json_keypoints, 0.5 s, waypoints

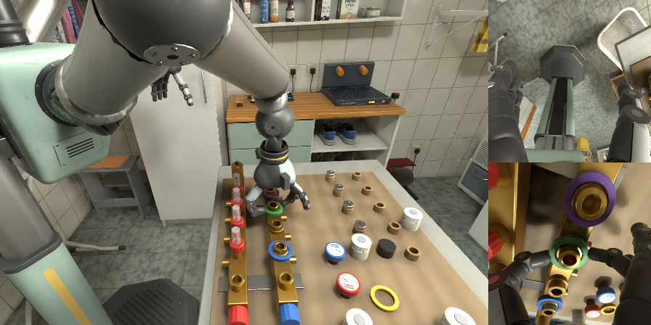R 261 -513 63, 0 0 -100, 84 -55 0, 43, tips 0 -32 129, 23 82 143, 0 29 131, -23 82 143. L 408 -47 239, 0 0 -100, 0 -100 0, 126, tips 0 76 145, 23 -74 147, 0 -74 147, -23 -74 147. Base. Camera -152 -726 482, 70 49 -52, 56 -83 -4
{"right": {"points": [260.5, -512.8, 183.4, 234.2, -495.8, 63.3, 287.2, -530.6, 63.5], "thumb": [0.0, -31.9, 128.6], "index": [23.0, 82.5, 143.2], "middle": [0.0, 29.2, 131.2], "ring": [-23.0, 81.6, 143.0]}, "left": {"points": [408.5, -47.3, 358.8, 408.3, -120.0, 238.6, 408.2, 26.1, 238.9], "thumb": [0.0, 75.7, 144.9], "index": [23.0, -74.1, 146.5], "middle": [0.0, -74.1, 146.5], "ring": [-23.0, -74.1, 146.5]}, "base": [0.0, 0.0, 0.000]}

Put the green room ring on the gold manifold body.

{"right": {"points": [260.6, -513.7, 179.6, 240.5, -500.8, 59.5, 281.2, -527.6, 59.7], "thumb": [0.0, -29.0, 127.6], "index": [23.0, 82.1, 143.4], "middle": [0.0, 24.2, 130.1], "ring": [-23.0, 81.7, 143.0]}, "left": {"points": [408.6, -47.3, 358.7, 408.4, -120.0, 238.5, 408.4, 26.1, 238.9]}}
